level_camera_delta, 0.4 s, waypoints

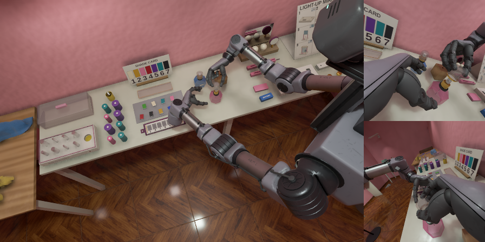R 93 1008 690, -3 57 -82, -100 0 3, 29, tips 14 24 124, 22 68 125, 5 69 125, -12 43 56, -28 40 51. L 17 1069 660, 84 47 29, 33 0 -95, 81, tips 15 1 124, 25 -95 126, 5 -94 125, -11 -40 66, -27 -38 59. Base. Camera 1148, -8 90 43, 100 9 0

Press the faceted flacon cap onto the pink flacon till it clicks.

R500504500503500499486t502520495i499489497m500491497r500500500l500500500 L500500500500500500499t500500500i500501500m500500500r500500500l500500500 B500500500
